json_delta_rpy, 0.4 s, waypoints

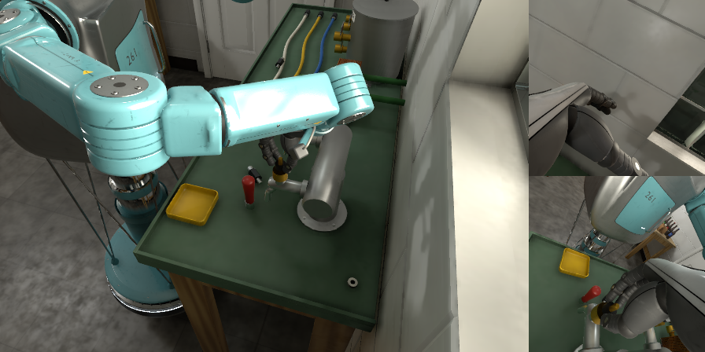R 457 -263 217, 0 0 -100, -69 72 0, 19, tips 16 30 124, 25 63 125, 6 64 125. L 486 -4 551, 36 -86 -35, -92 -38 -1, 96, tips 15 12 123, 21 -106 124, 4 -106 125. Base. Camera 453 -746 704, -4 68 -74, 100 4 -2

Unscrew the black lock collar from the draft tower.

{"right": {"position": {"x": 0.1, "y": -0.8, "z": -0.1}, "rotation": {"roll": 0.2, "pitch": 0.0, "yaw": -54.7}, "grip": 0.22, "thumb": {"thumb_x": 0.0, "thumb_y": -1.0, "thumb_z": 0.0}, "index": {"index_x": 0.0, "index_y": 1.8, "index_z": 0.0}, "middle": {"middle_x": 0.0, "middle_y": 0.9, "middle_z": 0.0}}, "left": {"position": {"x": 0.0, "y": 0.1, "z": 0.0}}}
